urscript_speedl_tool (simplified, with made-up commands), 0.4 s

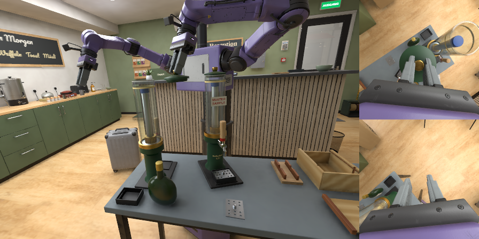R -462 27 775, -28 91 -32, -73 1 68, 36. L -14 -1 620, -34 91 -23, -55 0 83, 23. Base. Camera 498, -2 29 96, 100 7 0

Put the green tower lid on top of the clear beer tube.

right: speedl(in_tool([0.000, 0.000, 0.000, 0.00, 0.00, 0.00]), a=5)
right: rq_move(156)
left: speedl(in_tool([0.116, 0.167, -0.014, -0.19, -0.01, 0.39]), a=5)
left: rq_move(255)
set_base([0.000, 0.000, 0.000])
